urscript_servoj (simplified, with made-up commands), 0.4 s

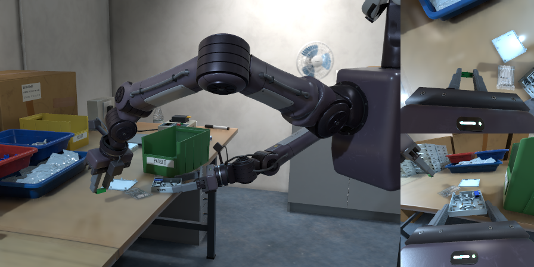R joints 73 -17 -115 66 14 -26 -91, 477 388 14, 49 84 -22, 86 -51 0, 85. L joints 21 114 -42 96 -39 11 -70, 442 635 60, 47 15 -87, 28 -96 -1, 27. Torso joints 527. Camera -578 909 428, 85 -48 -21, -49 -87 1
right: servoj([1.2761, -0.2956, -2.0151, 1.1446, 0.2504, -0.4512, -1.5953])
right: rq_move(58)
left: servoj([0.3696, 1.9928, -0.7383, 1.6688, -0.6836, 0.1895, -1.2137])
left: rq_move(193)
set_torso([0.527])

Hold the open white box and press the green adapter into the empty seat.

right: servoj([1.2762, -0.2960, -2.0142, 1.1441, 0.2479, -0.4513, -1.5944])
right: rq_move(71)
left: servoj([0.3037, 1.9858, -0.6083, 1.7792, -0.6867, 0.3292, -1.4818])
left: rq_move(212)
